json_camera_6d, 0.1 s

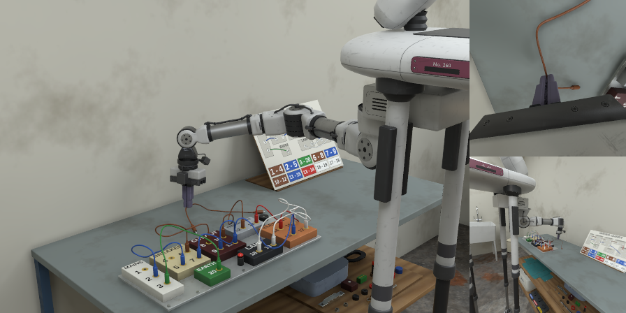R -155 156 1898, -2 98 21, 89 11 -44, 2. Base. Camera 772, -2 -95 -30
{"arm": {"position": [-0.155, 0.156, 1.898], "rotation": [0.454, -0.182, 0.872, 0.891, 0.111, -0.440], "gripper": 0.002}, "base": [0.000, 0.000, 0.000]}

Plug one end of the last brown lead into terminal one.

{"arm": {"position": [-0.184, 0.186, 1.901], "rotation": [0.463, -0.186, 0.866, 0.886, 0.121, -0.448], "gripper": 0.000}, "base": [0.000, 0.000, 0.000]}
